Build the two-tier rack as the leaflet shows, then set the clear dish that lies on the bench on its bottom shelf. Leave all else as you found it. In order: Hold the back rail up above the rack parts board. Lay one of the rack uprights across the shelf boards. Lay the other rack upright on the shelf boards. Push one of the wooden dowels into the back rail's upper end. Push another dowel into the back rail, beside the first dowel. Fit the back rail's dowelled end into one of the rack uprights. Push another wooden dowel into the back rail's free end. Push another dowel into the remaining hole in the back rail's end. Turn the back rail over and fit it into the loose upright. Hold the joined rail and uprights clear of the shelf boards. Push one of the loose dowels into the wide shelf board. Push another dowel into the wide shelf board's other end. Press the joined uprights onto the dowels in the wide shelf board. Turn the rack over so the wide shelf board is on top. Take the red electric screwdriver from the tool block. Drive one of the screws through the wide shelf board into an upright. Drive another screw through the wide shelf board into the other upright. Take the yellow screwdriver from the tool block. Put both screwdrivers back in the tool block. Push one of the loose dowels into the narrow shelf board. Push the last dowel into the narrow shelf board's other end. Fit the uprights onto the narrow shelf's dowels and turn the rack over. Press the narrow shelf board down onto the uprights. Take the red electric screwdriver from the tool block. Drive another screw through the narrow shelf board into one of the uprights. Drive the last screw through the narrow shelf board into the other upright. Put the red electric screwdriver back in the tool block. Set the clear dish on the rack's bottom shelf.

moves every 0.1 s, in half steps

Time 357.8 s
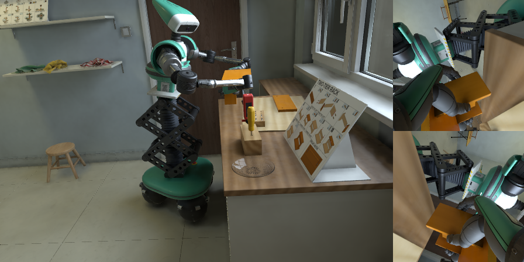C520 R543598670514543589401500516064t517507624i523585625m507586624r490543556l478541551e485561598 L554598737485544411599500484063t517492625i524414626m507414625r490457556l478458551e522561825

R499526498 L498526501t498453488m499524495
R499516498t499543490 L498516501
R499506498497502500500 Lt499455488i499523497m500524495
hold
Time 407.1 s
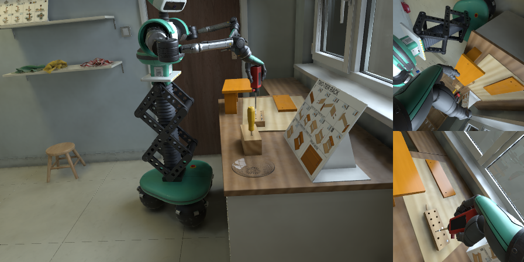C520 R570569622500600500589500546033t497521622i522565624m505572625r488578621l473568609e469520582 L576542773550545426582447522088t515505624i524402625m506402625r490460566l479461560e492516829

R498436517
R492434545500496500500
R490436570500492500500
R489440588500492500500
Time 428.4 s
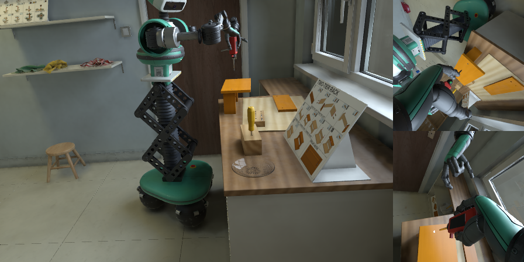C520 R556540738502600499567500574034t502521623i524567625m505573625r488577622l473568609e520510639 L576541773550544425581447522088t515505624i524402625m506402625r490460566l479461560e492516829

R501478482500504500500t511549478
R501462460500510500500e493480469
R503468431500518500500e487482446
R503484405501524502500t511549479e479494422
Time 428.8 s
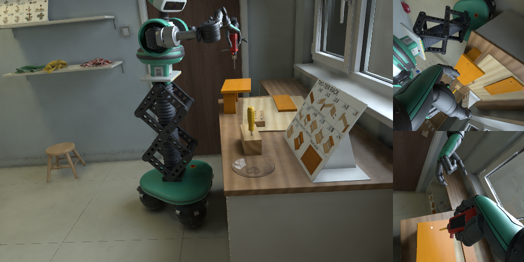C520 R556535730502600499573499569034t500521622i524566625m505573625r488578622l473568609e519508632 L576541773550544425581447523088t515505624i524402625m506402625r490460566l479461560e492515829

R504492384501530502500e470502411
R504494374501534502500e460502406
R503496369498534501500e452502405
R503496369498534501500e446506410
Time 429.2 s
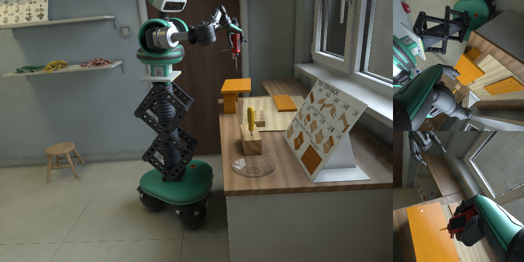C520 R557534704501600500587499550033t499521622i524565624m505573625r488578622l473568609e510508613 L576542773550544425582447522088t515505624i524402625m506402625r490460566l479461560e492516829

R504494371498534501500t511549479m500483494e441502417
R506496370498534501500e435502422
R504494371500534503500e433500433
R504494374500534503500e432498441
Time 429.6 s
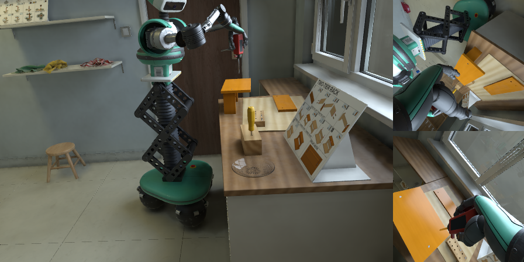C520 R557533677501600500596499527032t497521622i524564624m506572625r488578622l473568609e497509596 L576541773550544425581447522088t515505624i524402625m506402625r490460566l479461560e492516829

R503496382498532501500
R503496392500528500500
R504496402500526500500
R503496411498524501500
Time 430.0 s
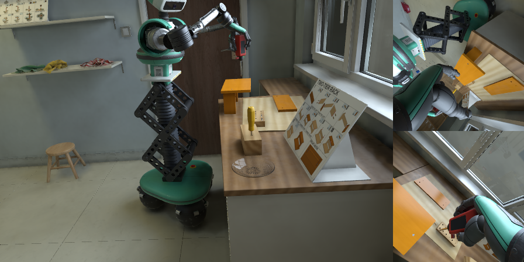C520 R558533653500600501600500506032t497521622i524564624m506572625r488578622l473568609e483510587 L576541773550544425581447522088t515505624i524402625m506402625r490460566l479461560e492515829

R503494421498522501500
R503496433498518501500
R501498460
hold
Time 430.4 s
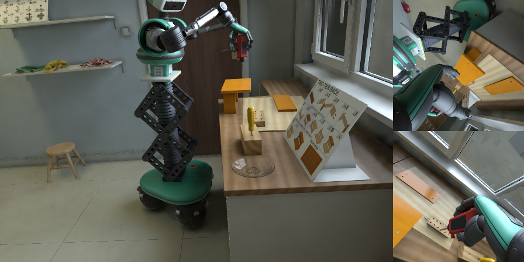C520 R558533639500600500600500493032t496521622i524564624m506572625r488578622l473568609e476510583 L576541773550544425581447522088t515505624i524402625m506402625r490460566l479461560e492515829

hold
hold
R498496501500502500500
Rt515549480m499484495
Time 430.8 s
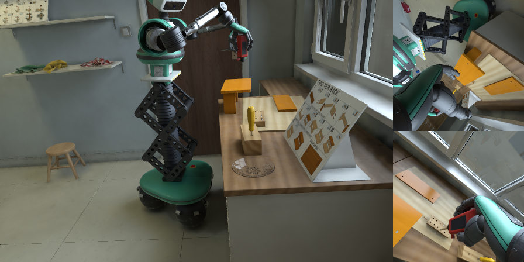C520 R558533640499600500600501493032t496521622i524564624m506572625r488578622l473568609e476510583 L576542773550544425581447522088t515505624i524402625m506402625r490460566l479461560e492515829

L500498497
L505498491496498498500
L512496480492494499500
L516494469486490498500
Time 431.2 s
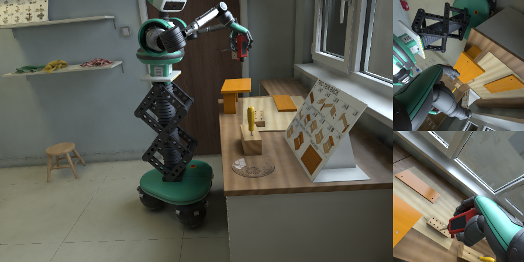C520 R558533639500600500600500492033t497521622i524564624m506572625r488578622l473568609e476510583 L577541771551542425581447526088t515505624i524402625m506402625r490460566l479461560e492516828

L521490460482486499500
L527486450476484499500
L533482442472480500500
L535478438468476502500
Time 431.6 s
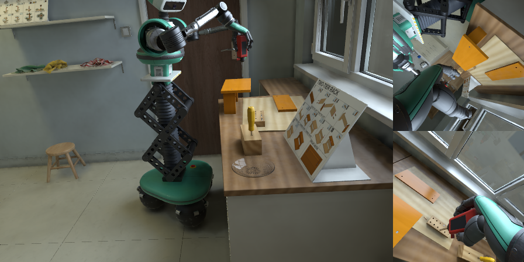C520 R558533639500600500600500492033t497521622i524564624m506572625r488578622l473568609e476510583 L583538761560530426577453543088t515505624i524402625m506402625r490460566l479461560e494519827

L538474436463472504500
L543470435458470508500
L545468438454466514500e514516492
L548468441451462519500e512514493
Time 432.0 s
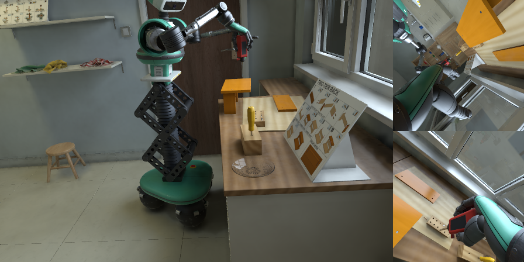C520 R558533640500600500600501492033t497521622i524564624m506572625r488578622l473568609e476510583 L593532747574515434567475570088t515505624i524402625m506402625r490460566l479461560e497523825

Re497494500 L547470447449460523500e515518490
L548476454446460528500e511526488
L548486464445458534500e514524486
L544496472446456541500
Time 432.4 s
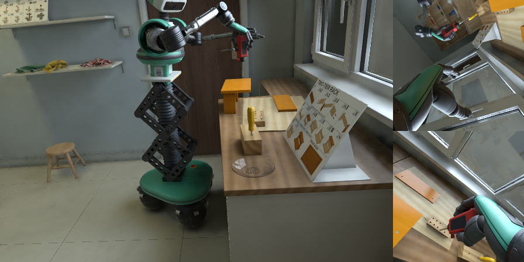C520 R558532640500600500600500492033t497521622i524564624m506572625r488578622l473568609e476509583 L604527738588512454544518588088t515505624i524402625m506402625r490460566l479461560e501527823

L539502479447454545500
L533508484448456547500
L526510487450458550500
L512514490453458553500
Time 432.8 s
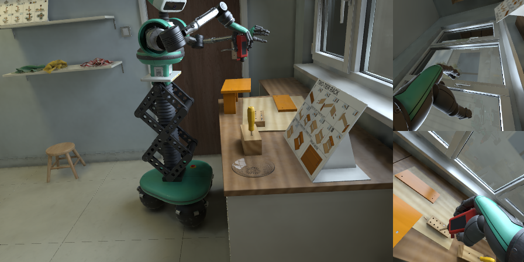C520 R558533639499600500600501492033t497521622i524564624m506572625r488578622l473568609e476509583 L611529734591532475502558581088t515505624i524402625m506402625r490460566l479461560e503531820

L500522490457460555500e511514488
L487534490463462556500
L476544489468466556500
L464548488474468557500
